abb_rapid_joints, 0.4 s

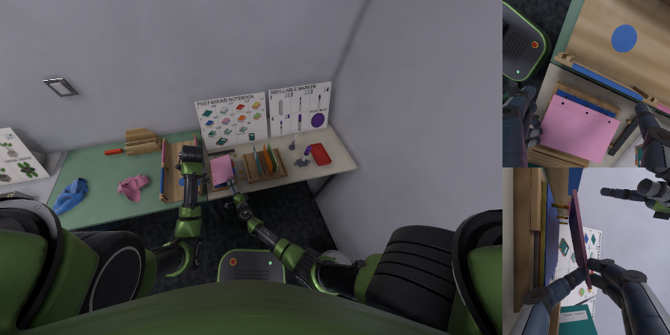R joints -49 -1 68 -73 -28 73, 516 123 833, 87 44 19, -26 10 96, 0, tips 0 -6 144, 12 8 146, -12 9 146. L joints 3 4 109 -21 -78 -150, 532 279 901, 0 0 -100, 82 57 0, 126, tips 0 75 145, 12 -74 147, -12 -74 147. Torso joints 657. Base. Head 2 58. Camera 102 3 1648, 52 1 -85, 3 -100 0
T_ROB_R: MoveAbsJ [-48.7,-0.8,68.4,-72.7,-28.0,72.6], vmax, fine, tool0;
T_ROB_R: g_MoveTo 0.0;
T_ROB_R: Set_thumb [0.0,-6.4,143.6];
T_ROB_R: Set_index [11.5,8.1,146.0];
T_ROB_R: Set_middle [-11.5,8.7,145.9];
T_ROB_L: MoveAbsJ [2.5,3.7,109.1,-20.7,-78.1,-149.6], vmax, fine, tool0;
T_ROB_L: g_MoveTo 126.1;
T_ROB_L: Set_thumb [0.0,75.2,145.4];
T_ROB_L: Set_index [11.5,-74.1,146.5];
T_ROB_L: Set_middle [-11.5,-74.1,146.5];
Set_torso [657.0];
Set_base [0.0,0.0,0.0];
Set_head [1.5,58.3];

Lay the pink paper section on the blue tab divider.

T_ROB_R: MoveAbsJ [-49.1,-0.4,67.5,-73.5,-28.5,73.9], vmax, fine, tool0;
T_ROB_R: Set_thumb [0.0,18.7,128.5];
T_ROB_R: Set_index [11.5,-16.9,131.0];
T_ROB_R: Set_middle [-11.5,-17.3,131.0];
Set_base [-0.1,0.1,0.0];
